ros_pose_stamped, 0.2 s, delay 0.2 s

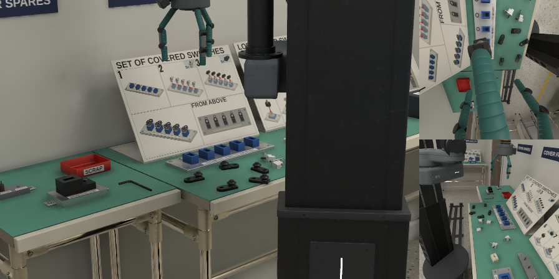R 328 368 284, 0 0 -100, 0 -100 0, 128. Base. Camera -1454 92 601, 95 13 -28, 12 -99 -2
pose: {position: {x: 0.3277, y: 0.3676, z: 0.2837}, orientation: {x: 1.000, y: 0.000, z: 0.000, w: 0.002}}
gripper: {position: 0.1280}
base: {forward: 0.0000, left: 0.0000, turn_left: 0.000}

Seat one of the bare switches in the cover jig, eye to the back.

pose: {position: {x: 0.3280, y: 0.3675, z: 0.2838}, orientation: {x: 1.000, y: 0.000, z: 0.000, w: 0.000}}
base: {forward: 0.0945, left: -0.0888, turn_left: 0.214}
